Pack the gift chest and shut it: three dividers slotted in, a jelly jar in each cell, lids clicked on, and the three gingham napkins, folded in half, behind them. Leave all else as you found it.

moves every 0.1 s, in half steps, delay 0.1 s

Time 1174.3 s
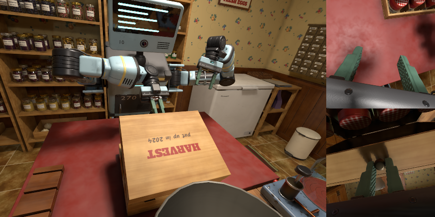C527 R505577378529545416595500533017e422540389 L555560431481588457402483508060e609560498

R494536516503500500500
R495530512503500500500
R496524510
R497516506501500501500
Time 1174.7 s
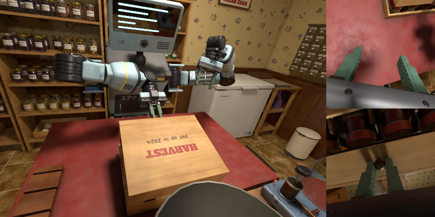C527 R504585381529547417594500533017e423543388 L555560431481588457402483508060e609560498

R497506503
R499502501
hold
hold
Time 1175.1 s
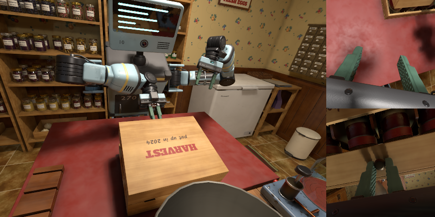C527 R503587382529547417594500533017e424544388 L555560431481588457402483508060e609560498

hold
R499504501
R499508504
R499510504
R499510504501500501500
R499510504
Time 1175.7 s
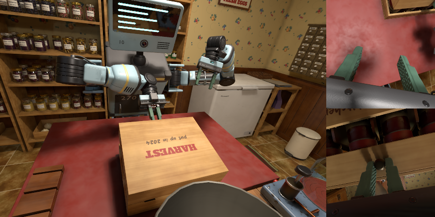C527 R503588382529547417594500533017e425545388 L555560431481588457402483508060e609560498

R499510504
R499510504
R499510504
R499510504
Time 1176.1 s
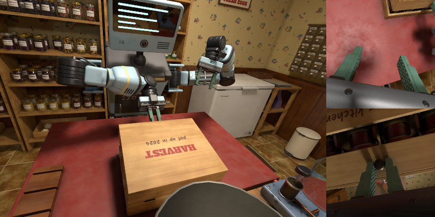C527 R503591383529548417594500533017e425546388 L555560431481588457402483508060e609560498

R499512504503500500500
R499512504
R499510504
R499510504
